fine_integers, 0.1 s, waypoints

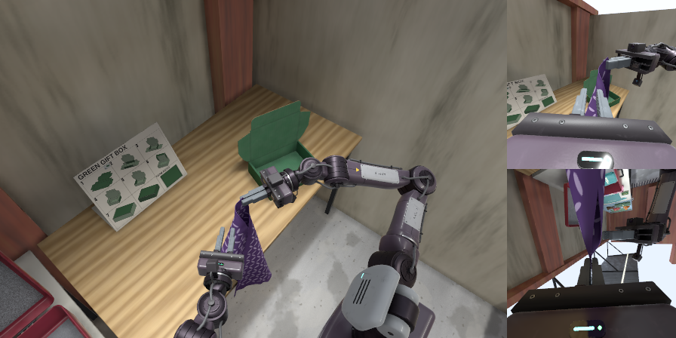R 482 -91 1311, 42 90 -9, -91 42 0, 2. L 469 0 1268, 55 -83 -8, -84 -55 0, 17. Base. Camera 144 302 2073, 39 -50 -77, -77 -63 1
48209,-9098,131051,-9318,14592,8493,193,46907,-11,126803,16951,-9138,15681,1737,0,0,0

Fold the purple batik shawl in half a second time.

48967,-9037,131037,-9264,14644,8512,49,47446,-1943,128287,16952,-9154,15670,1737,43,1,-1
